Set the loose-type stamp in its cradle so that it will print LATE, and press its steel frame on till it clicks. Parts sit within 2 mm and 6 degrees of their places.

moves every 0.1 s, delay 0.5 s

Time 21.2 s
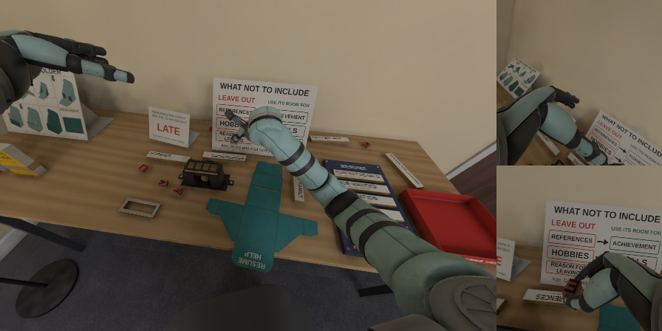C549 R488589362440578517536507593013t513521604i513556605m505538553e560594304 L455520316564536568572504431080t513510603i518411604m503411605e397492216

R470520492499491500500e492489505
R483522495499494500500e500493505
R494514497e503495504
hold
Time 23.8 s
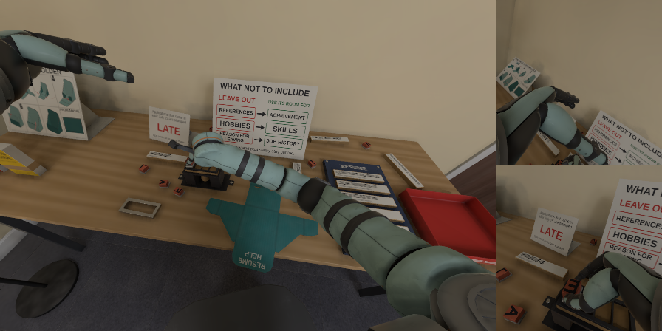C549 R454607352440580501514510599013t513521604i513556605m505538553e547589307 L455520316564536568572504431080t513510603i518411604m503411605e397492216

R504503497507499509500
R504503497506500507500
R503502497505500505500
hold
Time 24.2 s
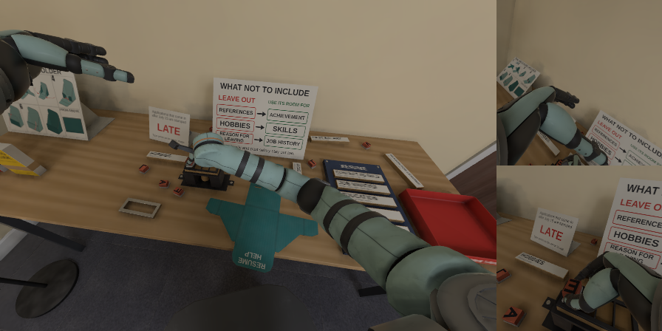C549 R454607353438578502514508599014t513521604i513556605m505538553e548590306 L455520316564536568572504431080t513510603i518411604m503411605e397492216

hold
hold
hold
Li499500500m500506500
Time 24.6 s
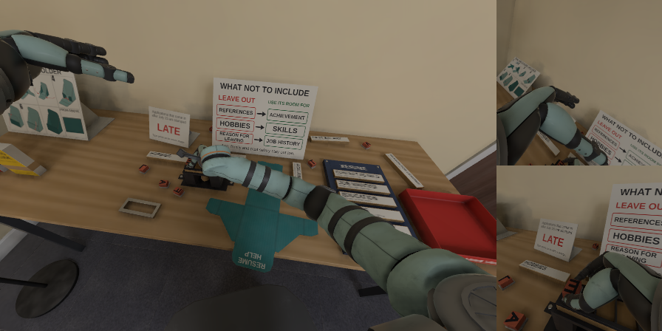C549 R454609352430571509513501599014t513521604i513556605m505538553e552595303 L455520316564536568572504431080t513510603i518411604m503411605e397492216

Li498500500m500528495
Li496500500m501547477
Li496500500m502542464
Lm503523467
hold
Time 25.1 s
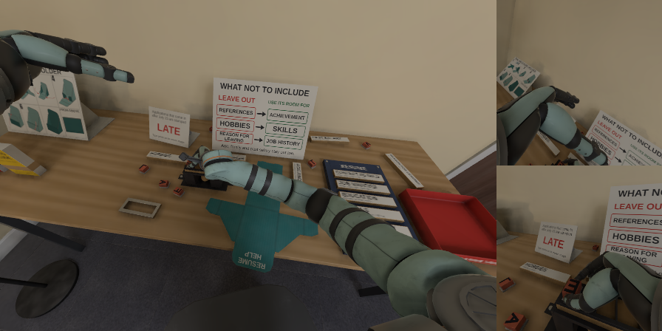C549 R455609352429570509512499599014t513521604i513556605m505538553e553595303 L455520316564536568572504431080t513510603i518411604m503411605e397492216

Lm500502493
Lm500501495
Rt501510497i501491497
Rt500504499i500497499
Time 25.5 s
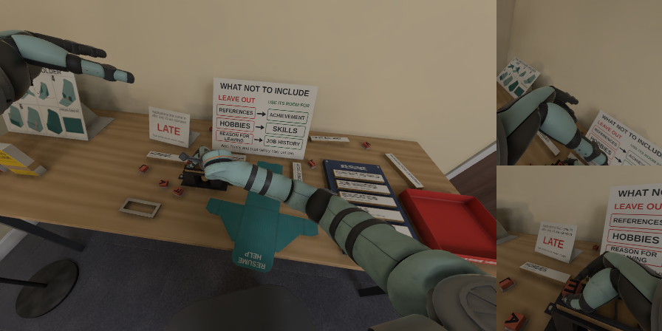C549 R455609352429570509512499599014t513521604i513556605m505538553e553595303 L455520316564536568572504431062t513510603i514411604m505460577e397492216

R501499499500500501500t500499500i500501500
Rt500498500i500501500
R501498499500500500500t500498500i500501500
Rt500498500i500502500
